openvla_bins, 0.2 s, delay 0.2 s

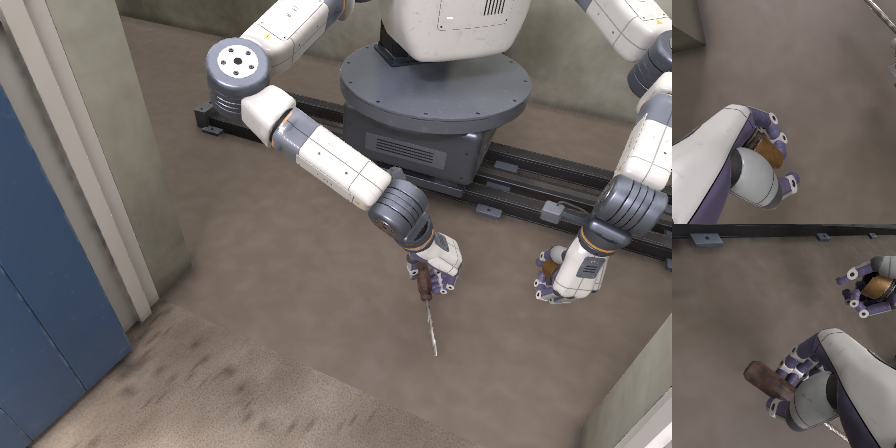R 167 94 883, -15 64 75, 99 3 17, 20, tips 15 28 124, 20 62 126, 4 62 125, -13 60 122, -28 59 109. L 372 88 856, -12 7 99, 10 -99 8, 11, tips 14 -29 123, 22 -52 99, 3 -58 116, -12 -51 94, -20 -32 80. Base. Camera 746, 1 -74 -67

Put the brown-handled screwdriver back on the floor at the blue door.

137 128 121 133 150 144 14 128 128 128 128 128 128 128 128 128 128 128 128 128 128 128 128 128 128 128 128 128 0 128 128 128 128 128 128 128 128 128 128 128 128 128 128 128 128 128 128
